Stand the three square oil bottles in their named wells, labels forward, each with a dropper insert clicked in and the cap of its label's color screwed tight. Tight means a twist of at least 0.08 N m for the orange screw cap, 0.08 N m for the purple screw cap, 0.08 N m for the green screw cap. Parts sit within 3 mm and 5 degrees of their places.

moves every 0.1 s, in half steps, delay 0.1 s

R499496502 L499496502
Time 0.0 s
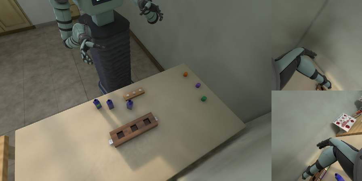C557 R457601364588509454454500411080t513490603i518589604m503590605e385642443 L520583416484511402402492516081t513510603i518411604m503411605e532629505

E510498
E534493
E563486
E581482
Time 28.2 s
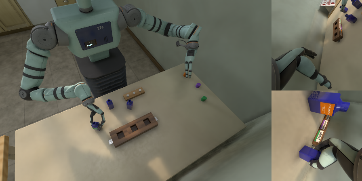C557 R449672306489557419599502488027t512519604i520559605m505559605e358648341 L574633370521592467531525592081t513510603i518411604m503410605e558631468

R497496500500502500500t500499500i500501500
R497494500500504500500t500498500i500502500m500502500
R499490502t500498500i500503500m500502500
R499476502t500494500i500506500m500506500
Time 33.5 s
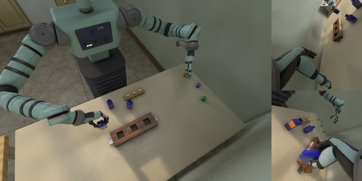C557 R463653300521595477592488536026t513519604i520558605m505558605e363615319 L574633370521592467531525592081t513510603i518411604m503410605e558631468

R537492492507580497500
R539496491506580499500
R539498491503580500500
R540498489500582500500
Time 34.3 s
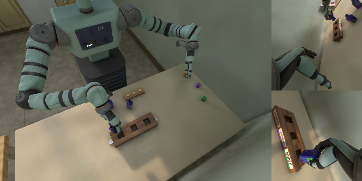C557 R479655295487596475566489426026t513519604i520558605m505558605e395623317 L574633370521592467531525592081t513510603i518411604m503410605e558631468

R522518496494550505500
R511522498496526502500
R500514500497510500500
hold
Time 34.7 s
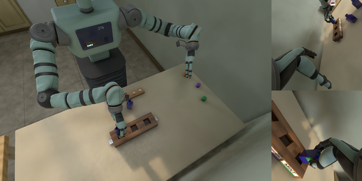C557 R482659294479595476546488412026t513519604i520558605m505558605e406626320 L574633370521592467531525592081t513510603i518411604m503410605e558631468

hold
hold
hold
R497498500500500497500
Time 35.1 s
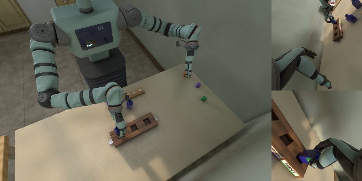C557 R482659294479595476546488412026t513519604i520558605m505558605e406626320 L574633370521592467531525592081t513510603i518411604m503410605e558631468

R496502499499502494500
R493506500501502496500
R494506501
R494504501
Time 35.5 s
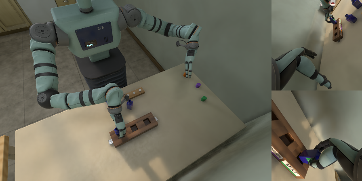C557 R482661294481595476545487412026t513519604i520558605m505558605e405627320 L574633370521592467531525592081t513510603i518411604m503410605e558631468

R490502503
R492502504502500501500
R499504502503500507500
R503506500503500512500t500518495
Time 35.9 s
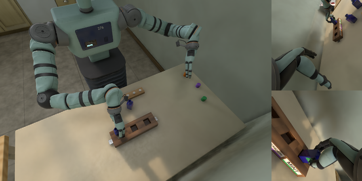C557 R481662294479595477546489412026t513519604i520558605m505558605e405628321 L574633370521592467531525592081t513510603i518411604m503410605e558631468

R506506499505500514500
R506506499503500512500
R504506501505500511500
R504506501505500511500
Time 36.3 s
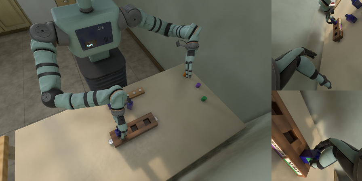C557 R483664294470593480546496411026t512519604i520558605m505558605e410627322 L575633370521592467531525592081t513510603i518411604m503410605e558631468

R503506500501500508500
R502506501
R499506502
R497506500
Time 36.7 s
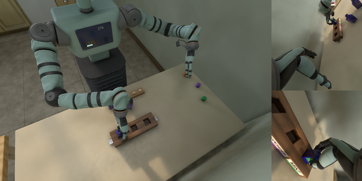C557 R484667293466592481546498411026t512519604i520558605m505558605e412627322 L574633370521592467531525592081t513510603i518411604m503410605e558631468

R497508500
hold
hold
hold
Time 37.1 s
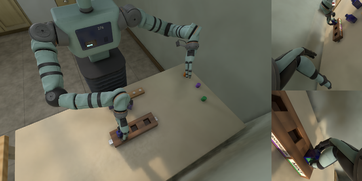C557 R484668293466592481546498411026t512519604i520558605m505558605e412628323 L574633370521592467531525592081t513510603i518411604m503410605e558631468

hold
R496496502500498500500t501517496i499491498m500492498
R496496502500496500500t501508499i500496499m500496499
R497496500t500499500i500501500m500500499
R497496500500504500500m500501500
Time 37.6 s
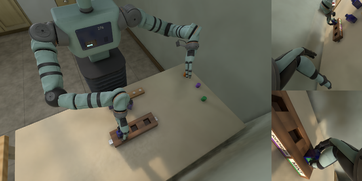C557 R484668293466592480548498412028t513518605i520559605m505559605e412627322 L574633370521592467531525592081t513510603i518411604m503410605e558631468

R497494500t500499500i500502500m500502500
R499490502t500498500i500502500m500502500
R499476502t500496500i500504500m500504500
R496460502501498498500t500498500i500502500m500502500
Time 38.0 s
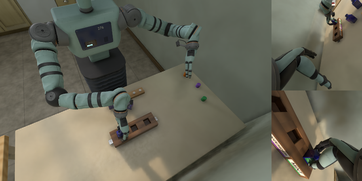C557 R484665293466592481546498411035t512515605i520562605m505562605e412627322 L574633370521592467531525592081t513510603i518411604m503410605e558631468

R491442509501492496500t500494500i500507500m500507500
R486430517500482490500m500506500e464478479
R474444533499464477500e421488476
R462462546501446468500
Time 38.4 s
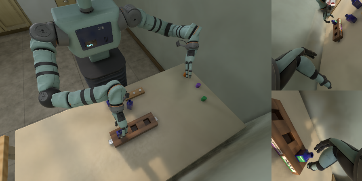C557 R482654297478595476559493420045t512510605i520568605m505568605e403624318 L575633370521592467531526591081t513510603i518411604m503410605e558631468

R455474556501436468500i500501500
R454480561499432470500
R454484561501430474500
R456488562504428481500
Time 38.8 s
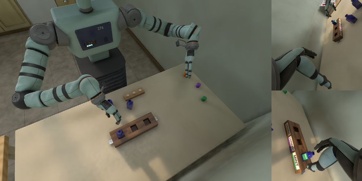C557 R473649310513596474588477457046t512509605i520569605m505569605e374624319 L574633370521592467531526591081t513510603i518411604m503410605e558631468

R457492563505426486500
R456494562507424490500
R456498562511424495500
R458498558516428499500
